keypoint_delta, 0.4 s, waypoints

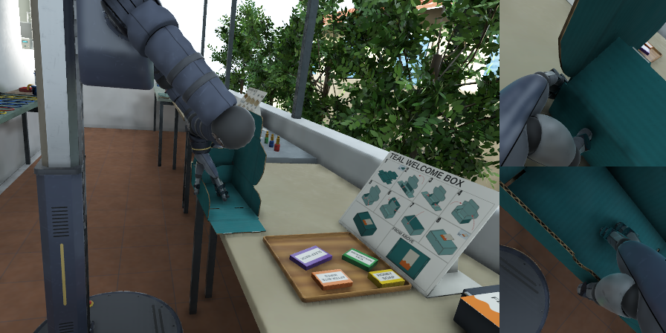R -140 399 1015, -42 88 -22, 79 47 40, 79, tips 13 59 120, 23 143 98, 6 163 88, -19 146 97, -40 123 85. L -82 381 1214, -24 43 -87, -97 -10 22, 65, tips 13 -42 119, 12 -122 113, -1 -121 122, -15 -122 115, -32 -112 97. Base. Camera 1234, 3 28 96, 99 -11 0

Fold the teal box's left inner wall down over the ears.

R504510502503493499472490487t500506498i504498502m504493511r502498503l500500500 L496502495508497498482495501t503501500i498501500m500507502r500500500l500500500 B500500500
